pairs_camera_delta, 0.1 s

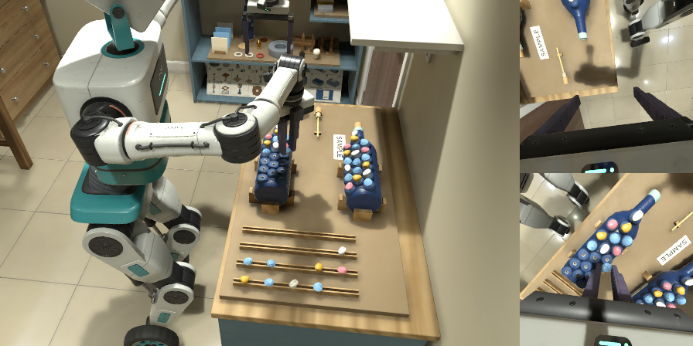R 79 -72 1259, 1 72 70, 86 -36 36, 22. L 27 -414 1489, 0 72 69, -99 -7 8, 128. Base. Camera 988, 0 -72 -69

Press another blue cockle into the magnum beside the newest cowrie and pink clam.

R: position x=+0 y=+0 z=-1 grip=-22 | L: position x=+0 y=+0 z=+0 | base forward=+0 left=+0 turn_left=+0.0
